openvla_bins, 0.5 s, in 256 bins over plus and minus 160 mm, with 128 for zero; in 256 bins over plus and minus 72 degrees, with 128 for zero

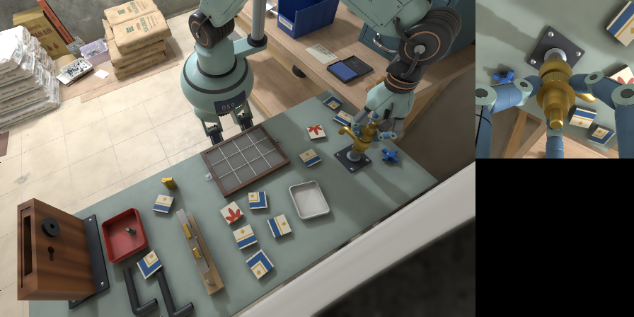R 348 -70 607, 6 56 83, -54 -67 50, 31, tips 0 -22 146, 21 12 146, -20 12 145. Base. Camera 642, -9 -52 -85

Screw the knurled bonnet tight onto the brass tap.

128 131 130 133 128 127 29 128 128 128 128 128 128 128 128 128 128 128 128
